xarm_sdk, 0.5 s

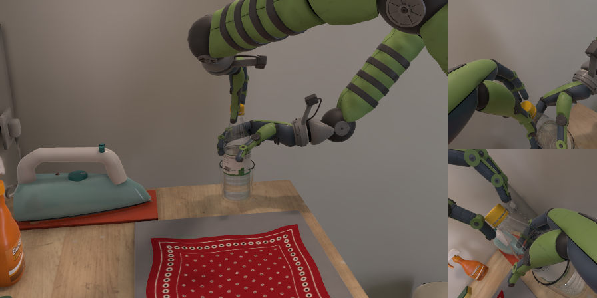R 744 135 134, 24 94 -26, 97 -24 1, 48, tips 15 9 147, 23 72 143, 6 71 145. L 757 106 224, 13 -31 -94, -38 86 -34, 46, tips 15 -11 146, 23 -71 144, 7 -71 143. Camera 187 957 543, 53 -76 -38, -81 -58 1
right.set_servo_cartesian([744.0, 135.2, 134.2, 178.1, -75.1, 77.8])
right.set_gripper_position(344)
right.move_thumb(14.7, 9.0, 147.2)
right.move_index(23.3, 72.5, 143.4)
right.move_middle(6.0, 71.1, 145.3)
left.set_servo_cartesian([757.2, 106.0, 223.5, -160.2, -0.3, -156.1])
left.set_gripper_position(329)
left.move_thumb(15.2, -10.6, 146.2)
left.move_index(23.2, -71.0, 143.8)
left.move_middle(6.5, -71.5, 143.3)

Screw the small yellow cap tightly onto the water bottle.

right.set_servo_cartesian([743.8, 135.2, 132.6, 179.7, -75.1, 76.3])
right.set_gripper_position(234)
right.move_thumb(17.7, 26.0, 148.2)
right.move_index(21.0, 55.1, 140.1)
right.move_middle(5.7, 66.7, 143.2)
left.set_servo_cartesian([757.3, 106.1, 223.5, -160.2, -0.2, -156.1])
left.set_gripper_position(101)
left.move_thumb(20.1, -48.5, 145.6)
left.move_index(23.6, -52.3, 139.2)
left.move_middle(6.3, -71.7, 143.5)
